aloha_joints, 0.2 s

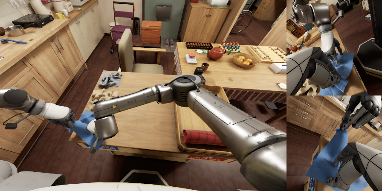R joints 73 2 -87 96 -143 60 -122, 343 262 16, 0 0 -100, 47 88 0, 19, tips 15 27 134, 17 77 135, 7 47 78, -11 44 69. L joints 41 105 -72 135 120 -33 -67, 353 384 99, 0 0 -100, -14 99 0, 0, tips 17 -40 135, 18 -55 135, 7 -48 68, -11 -47 60. Torso joints 746. Base. Camera 130 9 639, 63 4 -77, 7 -100 0
[0.719, 1.841, -1.265, 2.358, 2.090, -0.569, -1.176, 0.00, 0.017, -0.040, 0.135, 0.018, -0.055, 0.135, 0.007, -0.048, 0.068, -0.011, -0.047, 0.060, 1.268, 0.029, -1.521, 1.671, -2.498, 1.042, -2.124, 0.18, 0.015, 0.027, 0.134, 0.017, 0.077, 0.135, 0.007, 0.047, 0.078, -0.011, 0.044, 0.069, 0.746, 0.000, 0.000, 0.000]

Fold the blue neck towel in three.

[0.723, 1.819, -1.266, 2.364, 2.049, -0.562, -1.129, 0.00, 0.022, -0.079, 0.115, 0.026, -0.018, 0.112, 0.007, -0.048, 0.069, -0.011, -0.047, 0.060, 1.258, 0.065, -1.525, 1.701, -2.503, 1.037, -2.129, 0.20, 0.014, 0.025, 0.133, 0.017, 0.076, 0.135, 0.007, 0.047, 0.078, -0.011, 0.044, 0.069, 0.746, 0.000, 0.000, 0.000]
